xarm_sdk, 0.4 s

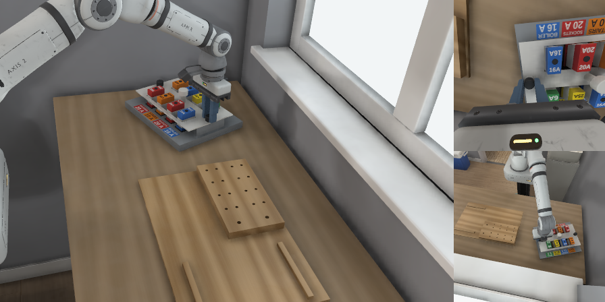R 697 282 69, 0 1 -100, -35 93 1, 21. Camera 309 -837 776, 31 76 -57, 94 -32 7
arm.set_servo_cartesian([696.9, 282.5, 68.9, 179.6, -0.1, -159.2])
arm.set_gripper_position(164)

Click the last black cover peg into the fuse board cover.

arm.set_servo_cartesian([697.2, 282.6, 70.2, 179.7, 0.0, -159.2])
arm.set_gripper_position(253)
